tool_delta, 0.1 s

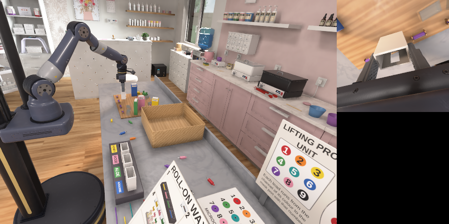R -317 508 1292, 0 100 1, 19 1 -98, 57. Base. Camera 645, 3 47 88, 100 -7 0

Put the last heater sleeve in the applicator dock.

R501561493499499498489 B500500500
